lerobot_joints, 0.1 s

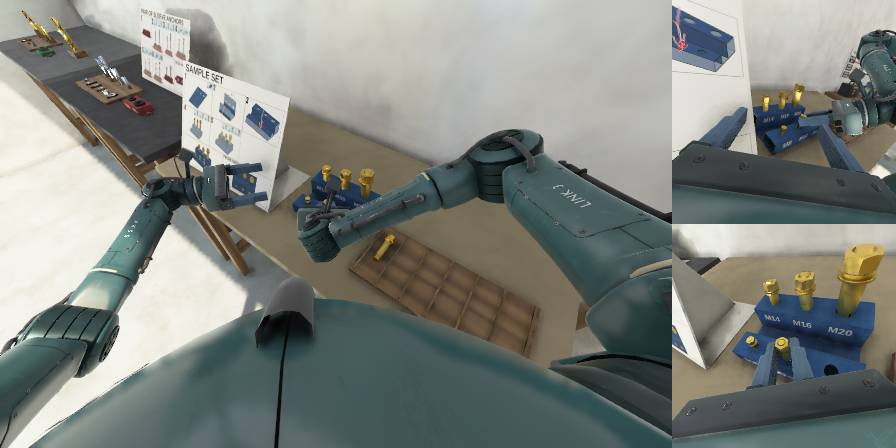R joints 77 15 -115 101 14 -88 119, 524 -50 67, 85 -14 -51, -17 -98 -1, 19. L joints 38 23 -24 59 -62 74 -89, 571 105 130, 15 -99 -6, -99 -15 0, 98. Torso joints 402. Base. Head -9 52. Camera 104 -11 524, 61 -9 -78, -15 -99 0
{"right_j1.pos": 77.4, "right_j2.pos": 14.8, "right_j3.pos": -115.3, "right_j4.pos": 101.4, "right_j5.pos": 13.6, "right_j6.pos": -88.2, "right_j7.pos": 118.5, "right_grip.pos": 17, "left_j1.pos": 37.6, "left_j2.pos": 22.5, "left_j3.pos": -24.3, "left_j4.pos": 59.5, "left_j5.pos": -61.6, "left_j6.pos": 73.7, "left_j7.pos": -89.1, "left_grip.pos": 89, "t1.pos": 402.3, "forward.pos": 0.0, "left.pos": 0.0, "turn_left.pos": 0.0, "pan.pos": -8.5, "tilt.pos": 51.5}

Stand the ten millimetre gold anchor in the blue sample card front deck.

{"right_j1.pos": 76.8, "right_j2.pos": 14.3, "right_j3.pos": -116.4, "right_j4.pos": 100.2, "right_j5.pos": 12.9, "right_j6.pos": -87.5, "right_j7.pos": 119.6, "right_grip.pos": 12, "left_j1.pos": 37.5, "left_j2.pos": 22.5, "left_j3.pos": -24.3, "left_j4.pos": 59.4, "left_j5.pos": -61.6, "left_j6.pos": 73.7, "left_j7.pos": -89.2, "left_grip.pos": 89, "t1.pos": 402.9, "forward.pos": -0.1, "left.pos": 0.0, "turn_left.pos": 0.0, "pan.pos": -8.4, "tilt.pos": 51.5}
